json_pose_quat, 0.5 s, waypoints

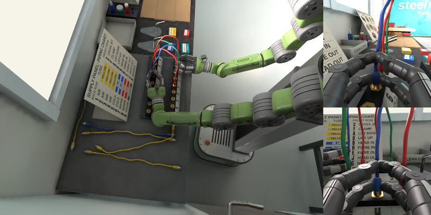R 499 -108 874, 99 12 8, 12 -99 1, 0, tips 18 -2 145, 18 6 147, -18 11 145, -18 -11 145. L 610 -1 875, 37 -93 4, -93 -37 -1, 0, tips 20 3 146, 18 -7 147, -18 -12 145, -18 10 145. Base. Camera 460 553 1776, 6 -38 -92, -97 -23 3
{"right": {"position": [0.499, -0.108, 0.874], "rotation": [0.042, -0.678, -0.044, -0.732], "gripper": 0.000, "thumb": [0.018, -0.002, 0.145], "index": [0.018, 0.006, 0.147], "middle": [-0.018, 0.011, 0.145], "ring": [-0.018, -0.011, 0.145]}, "left": {"position": [0.610, -0.001, 0.875], "rotation": [0.401, 0.570, -0.394, 0.599], "gripper": 0.000, "thumb": [0.020, 0.003, 0.146], "index": [0.018, -0.007, 0.147], "middle": [-0.018, -0.012, 0.145], "ring": [-0.018, 0.010, 0.145]}, "base": [0.000, 0.000, 0.000]}

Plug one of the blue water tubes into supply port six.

{"right": {"position": [0.500, -0.107, 0.875], "rotation": [0.042, -0.677, -0.044, -0.734], "gripper": 0.024, "thumb": [0.018, -0.021, 0.147], "index": [0.018, 0.021, 0.147], "middle": [-0.018, 0.021, 0.147], "ring": [-0.018, -0.021, 0.146]}, "left": {"position": [0.610, -0.002, 0.877], "rotation": [0.402, 0.569, -0.394, 0.600], "gripper": 0.025, "thumb": [0.018, 0.022, 0.147], "index": [0.018, -0.022, 0.147], "middle": [-0.018, -0.021, 0.147], "ring": [-0.018, 0.020, 0.147]}}
